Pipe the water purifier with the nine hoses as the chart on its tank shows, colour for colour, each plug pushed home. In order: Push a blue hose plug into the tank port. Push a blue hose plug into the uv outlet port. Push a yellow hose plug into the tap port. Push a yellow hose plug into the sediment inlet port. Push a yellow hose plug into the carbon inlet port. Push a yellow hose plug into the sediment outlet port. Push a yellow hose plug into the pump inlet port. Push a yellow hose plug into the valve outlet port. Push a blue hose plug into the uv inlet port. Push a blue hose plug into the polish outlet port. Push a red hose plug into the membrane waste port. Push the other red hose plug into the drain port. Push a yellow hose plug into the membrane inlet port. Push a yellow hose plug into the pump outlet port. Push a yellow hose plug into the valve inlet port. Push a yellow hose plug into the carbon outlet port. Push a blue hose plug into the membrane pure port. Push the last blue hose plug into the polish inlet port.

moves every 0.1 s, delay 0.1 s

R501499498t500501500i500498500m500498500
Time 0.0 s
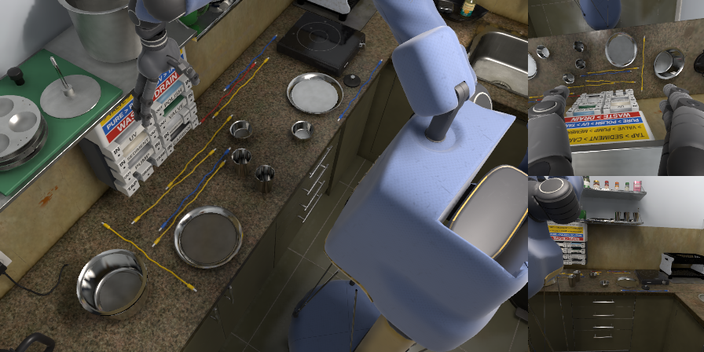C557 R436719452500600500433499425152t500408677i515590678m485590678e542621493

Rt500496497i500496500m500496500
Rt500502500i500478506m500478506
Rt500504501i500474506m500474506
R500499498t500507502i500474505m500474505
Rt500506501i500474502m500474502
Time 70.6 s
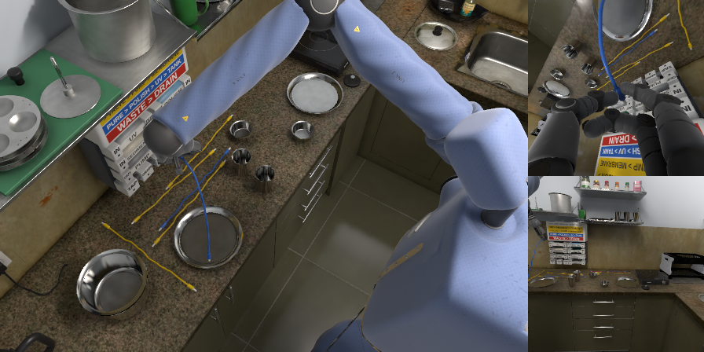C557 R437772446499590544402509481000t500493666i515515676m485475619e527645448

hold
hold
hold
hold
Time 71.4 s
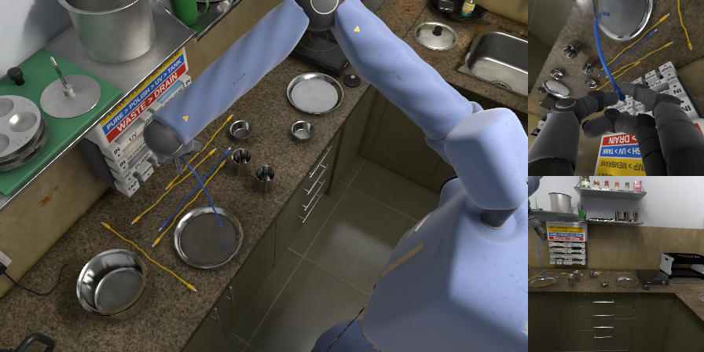C557 R437772446499590544402509481000t500493666i515515676m485475619e527645448

hold
hold
hold
hold
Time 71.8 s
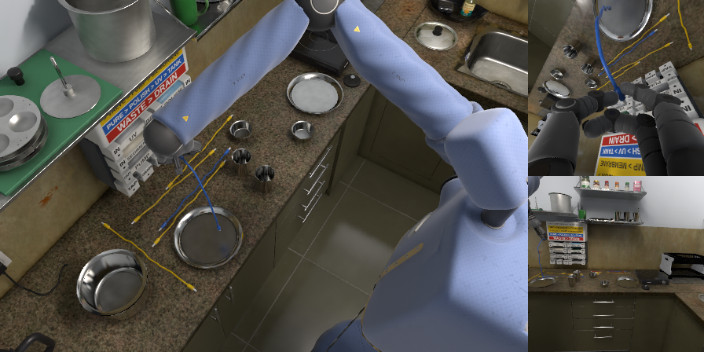C557 R437772446499590544402509481000t500493666i515515676m485475619e527645448

hold
hold
hold
hold
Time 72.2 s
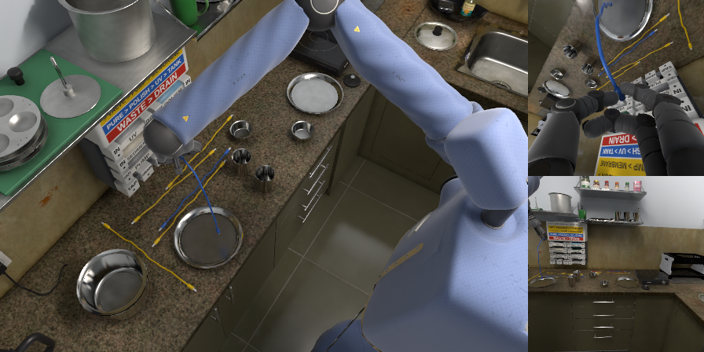C557 R437772446499590544402509481000t500493666i515515676m485475619e527645448

hold
hold
hold
hold
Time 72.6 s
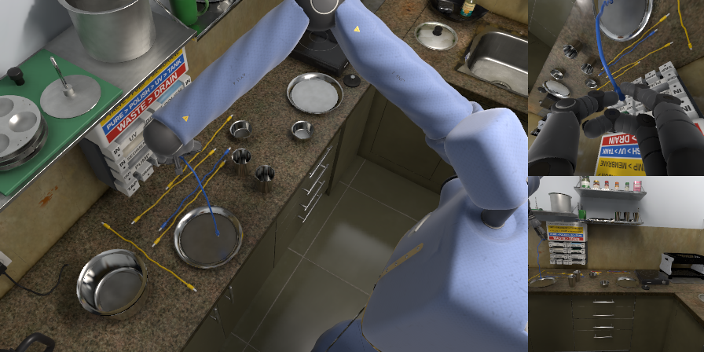C557 R437772446499590544402509481000t500493666i515515676m485475619e527645448

hold
hold
hold
hold
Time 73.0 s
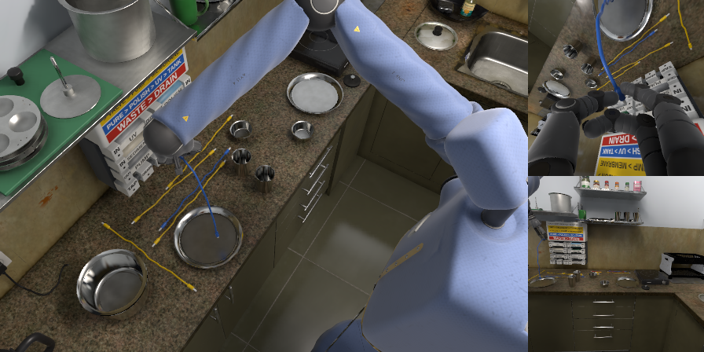C557 R437772446499590544402509481000t500493666i515515676m485475619e527645448

hold
hold
R501502497
R502508495
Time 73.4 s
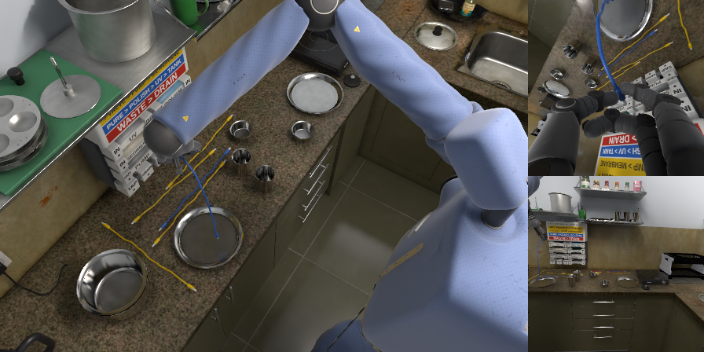C557 R437772446499590544402509481000t500493666i515515676m485475619e527645448

R503517495
R503524498500498500500
R500531505500496499500e490519507
R496536513499495499500e489522509
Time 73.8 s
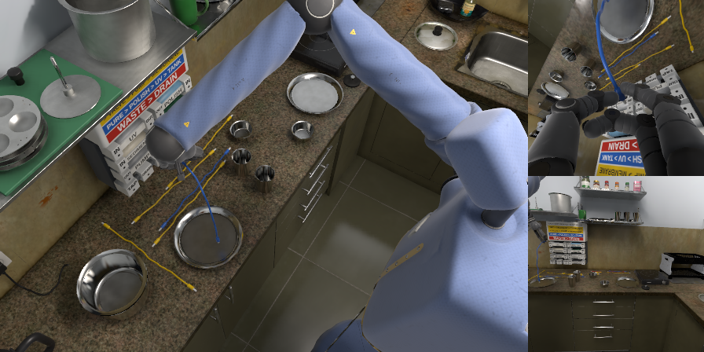C557 R438780445499590544403509479000t500493666i515515676m485475619e524651450

R492537520499494500500e490525513
R490537526500493500500e492527516
R489536527500493500500e492535524
R489536527500494500500e493541529
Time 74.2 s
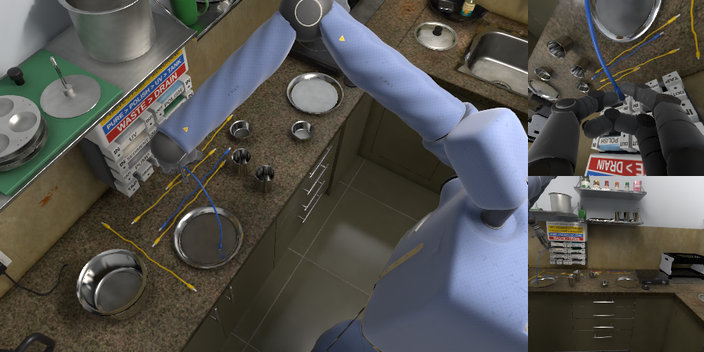C557 R434797455496590543405510471000t500493666i515515676m485475619e520661457

R490537526500495501500e493538524
R490539524500495501500e494541523
R490538521500495501500e495544524
R491540521501495501500e495545521
